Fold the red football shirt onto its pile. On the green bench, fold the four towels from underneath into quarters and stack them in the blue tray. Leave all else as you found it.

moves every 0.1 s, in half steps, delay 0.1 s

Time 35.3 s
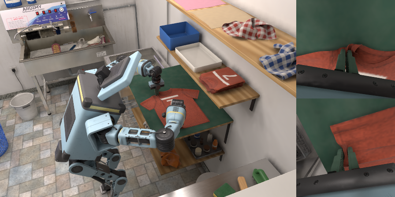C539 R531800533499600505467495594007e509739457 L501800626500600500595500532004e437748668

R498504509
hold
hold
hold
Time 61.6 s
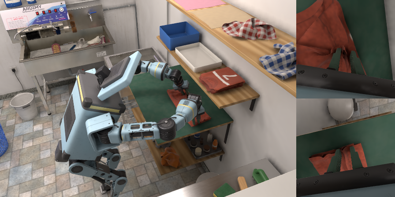C539 R565798541513599504406514468023e512741478 L558796621540591513588466468024e463738637

R510474506 L516474498
R509462502 L511464502500500500503
R506466501501496496500 L491460504500502502500
R507474503500490492505 L471462509501506506505
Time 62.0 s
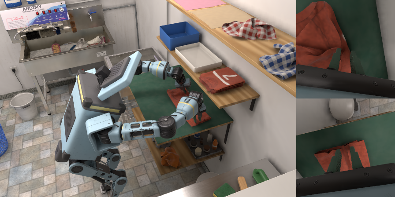C539 R567793542513599504406514468023e512739480 L561791621540591513588466468025e465737633

R507478503499484488500 L450460515502510508500
R509472502501478485500 L435458519502516510500
R508474500499476486500 L426466519504522509500
R506480501497474486500 L424476517507530511500
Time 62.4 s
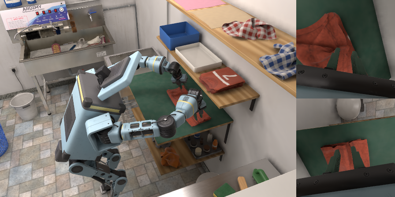C539 R569787543520598507412521457028e512737478 L552782624536592512587471461030e459730642

R506488501496474491500e498488490 L424486519507532511500
R504494501492474494503 L426492519507532511504
R504496499490474494500 L426496517507532511500e447486549
R504498499492472494500 L426494517504532509500
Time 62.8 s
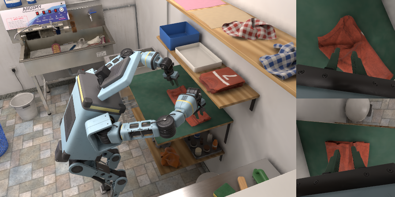C539 R570784543527596508424526440031e511734476 L535779628532594508578479441034e448727655

R504498499492472494500 L426494519505532511500
R502500500490474494500 L424496519507532511500
R502498502492474494500 L426492519507532511500
R502498500492474494500 L426494519507532511503
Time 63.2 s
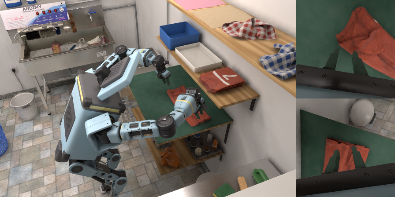C539 R571783543530595507439525424031e511734476 L519777631527596505563487423034e436725665

R504498499492474494500 L426494517507532511500
R504498499490472494500 L426494519506530509500
R504498499490472494500 L426494519506530509500e448496524
R502498502492474494503 L426494519507532511500
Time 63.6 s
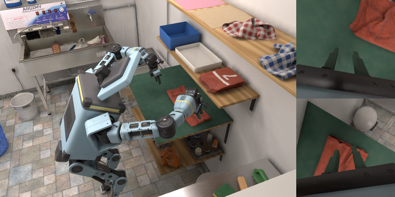C539 R572783543533594508457522412031e511734475 L503776635521598504543495410037e425725672

R502498500493474495500 L424494517507532511500
R504498499493474495500 L422496516505532511505
R504498499492474494500 L418500510504532509500
R502498502490472494500e499494494 L417504506502532510500
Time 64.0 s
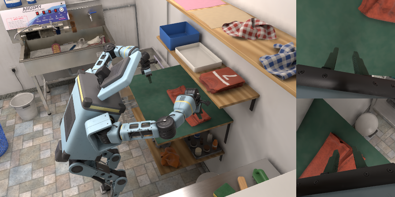C539 R572782543535593509477518404034e511734474 L486775639515599504520501402042e413726677

R502498502490472494500 L412508501500530510500
R504498501492474494500 L410510500500532510504
R504500499492474494500 L409510498500532510500
R502498500492474494500 L409510496500532510500
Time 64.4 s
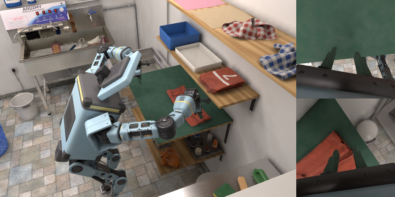C539 R573782543538592511497512401034e511733473 L468776640509600502496502400046e399731681

R502498502492472494500 L407512496500532510500
R502498502492474494500 L411512497500530510504
R502500500493480495500 L428510500500524508500
R502500500495486497500 L449506499499518506500
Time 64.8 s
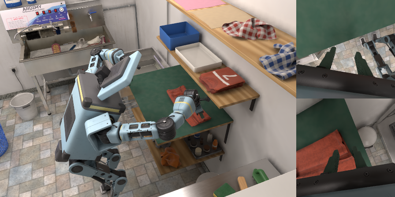C539 R574782543540591513518506402034e511734471 L448778639503600501472502404050e384737683

R502500500498492498500 L473504498499510504500
hold
L500500500
L500500502500500500500
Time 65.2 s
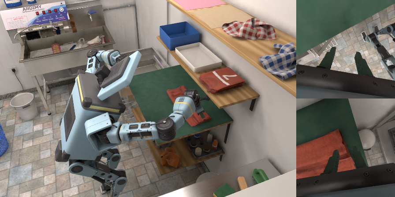C539 R574782543540590514525503403034e511734471 L441779639500600500464500407050e379739682

L500500500
hold
R500500498
R499500496 B501502500
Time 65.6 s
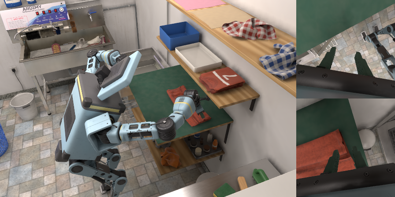C539 R574782543540591514525504403034e511734471 L441779639500600500464500407050e379739682

R498500492 B502503500
R496500493 B503504500
R495500489 B504505500
R496500484e496492484 Le500502500 B505506500
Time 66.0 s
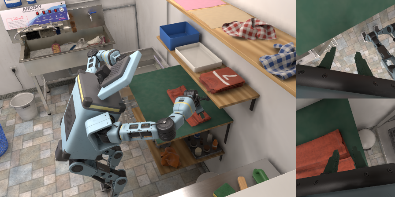C539 R574782543540590514525504403034e511734470 L441779640500600500464500407050e379739684

R496500482 B506507500
R494500481 B506508500
R493500477 B506509500
R492500475 B507510500
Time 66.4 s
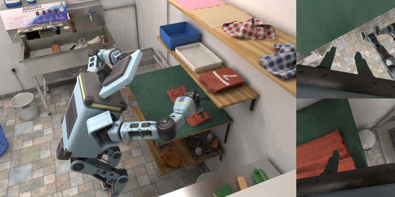C539 R574782543540590514525504403034e511733470 L442779644500600500464500407050e380739687

R492500475 B508511500
R492502473 B509511500
R491502471 B509512501
R493500469 B509513501
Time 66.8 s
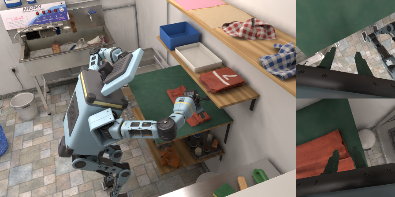C539 R574782543540590514525503403034e512733469 L444779649500600500464500407050e382739693

R491498469 B509513500
R491498469 B510513500
R491502467 B510513500
R491502467 B510513500
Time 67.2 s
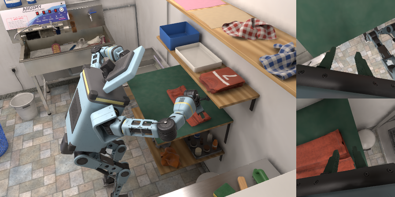C539 R574781543540590514525504403034e512734469 L446779656500600500464500407050e384739699

R491500467 B510513500
R491498467 B510513500
R491500467 B510513500
R491500467e486494472 B510513500
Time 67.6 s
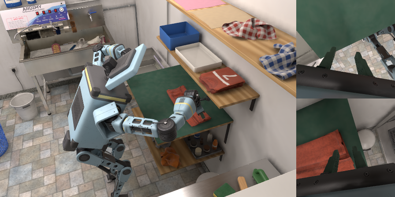C539 R574781542540590514525503403034e512734469 L448779663500600500464500407050e386739706

R491500471 B509513500
R491500471 B509512500
R491500471 B509512500
R492500473 B508511500
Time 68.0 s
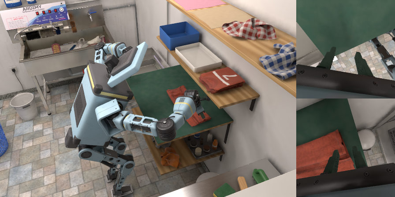C539 R574781542540590514525503403034e511734470 L450779669500600500464500407050e388739713

R493502477 B507510500
R493500479 B507509500
R493500479 B506508500
R496500482 B506507500
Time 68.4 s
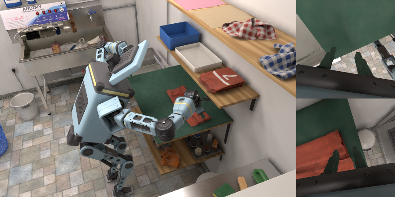C539 R574782542541590514525503403034e510735471 L452779674500600500464500407050e390739718

R496500482 B505506500
R497500486 B504506500
R496500491 B503505500
R496500493 B502503500
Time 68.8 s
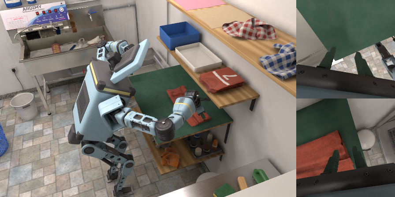C539 R575782542540590514525503403034e509736471 L453779678500600500464500407050e391739721

R499500494 B501502500
hold
hold
hold
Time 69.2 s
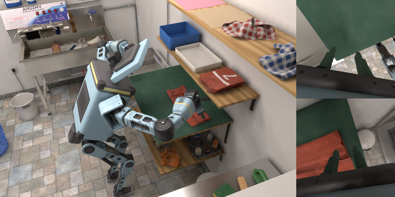C539 R574782542540590514525503403034e509736472 L453779679500600500464500407050e392739723

R500506502498498502503
R498512502499494506500
R497518505500490508500
R497522507498488511500
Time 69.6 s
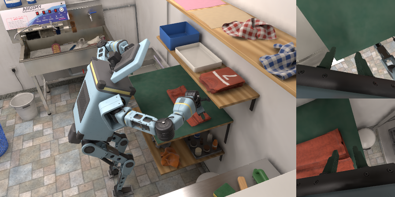C539 R574783543537592514528504404037e509736472 L453779679500600500464500407050e392739722

R500526508497488513500
R500524508497488513500
R497524507499488513503
R497524507499488513500
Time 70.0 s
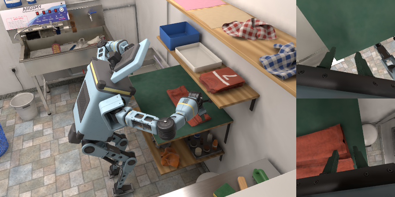C539 R574788544528595516536505407037e511737475 L454779679500600500464500407050e392739723

R497524507497488513500
R497524507497488513500
R499526504497490513500
R498524502497494515500
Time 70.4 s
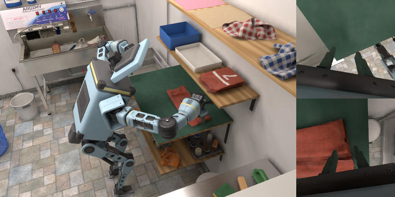C539 R573794546517597516544507410040e513739478 L453779679500600500464500407050e392739723

R500526500495498515500
R500524502495500515500
R500520502495500513500
R500514500496500509500e508494519
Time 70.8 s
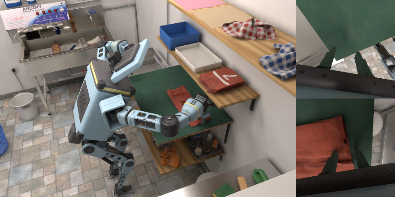C539 R573799546505599513544510411040e516741483 L453779679500600500464500407050e392739723

Re504492509
R500502500500500500497
R498502502
R498502502500500500496
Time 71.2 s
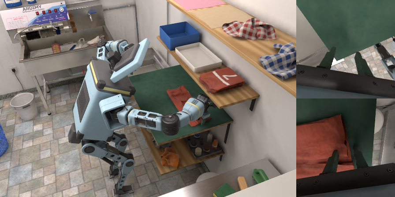C539 R573800546502599512544510411038e517741486 L453779679500600500464500407050e391739722

R497502505
R499502504500500500496
R497502505
R499502504500500500495
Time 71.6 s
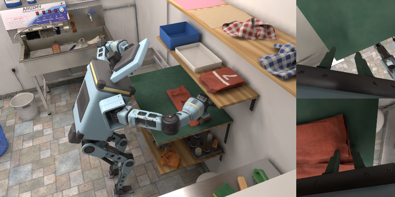C539 R573800547502599512544510411030e518741486 L453779679500600500464500407050e391739722

R499502504
R498502502500500500497
R497502505
R499504504500500500495
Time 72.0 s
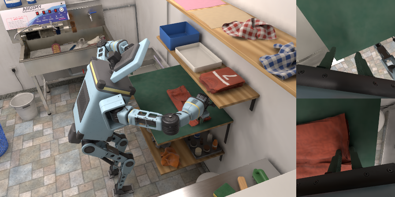C539 R572800548502599512544510411022e518741486 L453779679500600500464500407050e391739722

R497504505
R497504505500500500496
hold
R497504505500500500493
